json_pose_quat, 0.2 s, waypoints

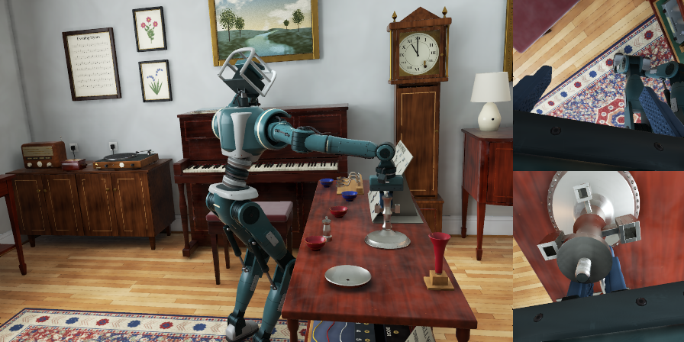R 120 -779 108, 0 0 -100, -72 70 0, 13. L 299 380 244, 0 -1 -100, -6 -100 1, 110. Base. Camera -1035 -1795 592, 51 83 -21, 84 -54 -6
{"right": {"position": [0.120, -0.779, 0.108], "rotation": [0.003, -0.389, 0.921, 0.000], "gripper": 0.013}, "left": {"position": [0.299, 0.380, 0.244], "rotation": [0.005, 1.000, -0.029, -0.002], "gripper": 0.110}, "base": [0.000, 0.000, 0.000]}

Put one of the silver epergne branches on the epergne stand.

{"right": {"position": [0.120, -0.779, 0.106], "rotation": [0.004, -0.393, 0.919, 0.000], "gripper": 0.026}, "left": {"position": [0.298, 0.380, 0.244]}}
